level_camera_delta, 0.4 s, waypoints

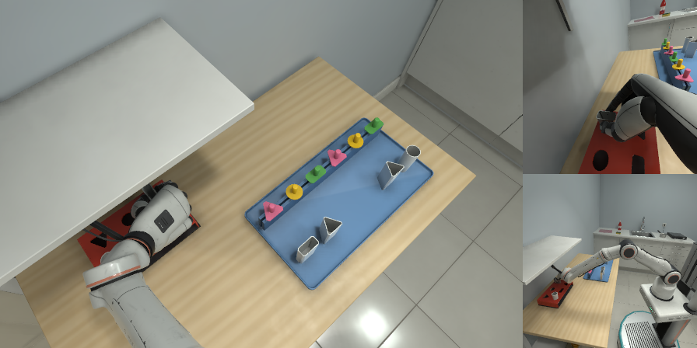R -283 749 331, -45 71 54, 77 1 64, 9, tips 21 43 177, 22 84 179, 9 62 97, -14 58 86, -31 57 78. Base. Camera 839, -2 89 46, 100 2 0

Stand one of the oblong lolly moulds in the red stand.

R501502499500500500501t500499500i500501500m500500500r500500500l501500500 B500500500
